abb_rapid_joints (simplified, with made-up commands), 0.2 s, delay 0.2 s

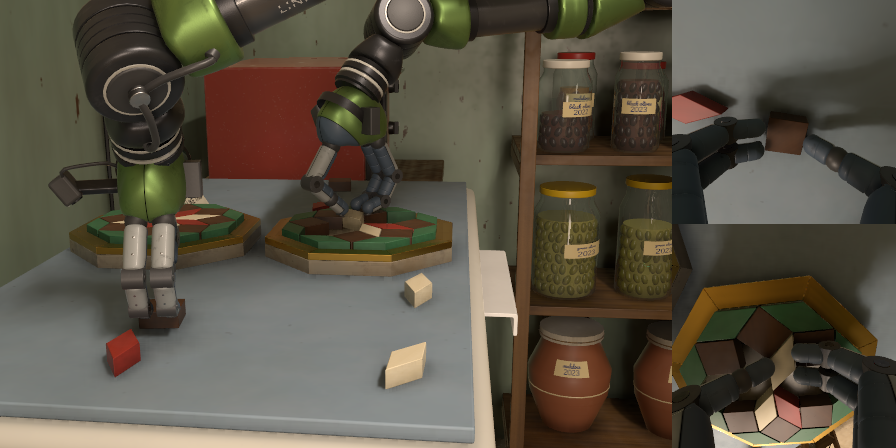R joints -20 1 84 20 -50 147, 496 -40 45, 0 0 -100, -72 -70 0, 14, tips 0 -17 129, 12 15 131, -12 15 131. L joints 11 35 31 42 -71 75, 631 257 26, -1 0 -100, 21 -98 0, 33, tips 0 25 129, 12 -24 131, -12 -24 131. Torso joints 816. Base. Camera 373 928 273, 14 -96 -24, -99 -14 -2
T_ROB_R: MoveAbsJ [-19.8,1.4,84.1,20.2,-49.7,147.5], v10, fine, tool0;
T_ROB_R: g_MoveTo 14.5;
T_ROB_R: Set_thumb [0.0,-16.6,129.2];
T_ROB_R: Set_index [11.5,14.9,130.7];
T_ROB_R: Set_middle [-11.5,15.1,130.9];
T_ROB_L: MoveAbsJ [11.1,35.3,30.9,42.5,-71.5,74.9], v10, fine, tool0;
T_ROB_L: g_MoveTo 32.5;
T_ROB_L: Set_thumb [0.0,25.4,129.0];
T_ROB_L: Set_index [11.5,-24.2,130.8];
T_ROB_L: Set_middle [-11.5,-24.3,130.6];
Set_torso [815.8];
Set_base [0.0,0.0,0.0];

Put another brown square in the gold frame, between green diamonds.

T_ROB_R: MoveAbsJ [-19.7,1.1,85.4,20.1,-50.7,147.7], v30, fine, tool0;
T_ROB_R: g_MoveTo 18.1;
T_ROB_R: Set_thumb [0.0,-19.4,129.0];
T_ROB_R: Set_index [11.5,17.1,131.0];
T_ROB_R: Set_middle [-11.5,17.3,131.2];
T_ROB_L: MoveAbsJ [11.1,35.3,30.8,42.5,-71.5,74.9], v10, fine, tool0;
T_ROB_L: g_MoveTo 23.8;
T_ROB_L: Set_thumb [0.0,23.1,128.8];
T_ROB_L: Set_index [11.5,-16.8,130.8];
T_ROB_L: Set_middle [-11.5,-22.2,129.8];
Set_base [0.2,-0.1,0.0];
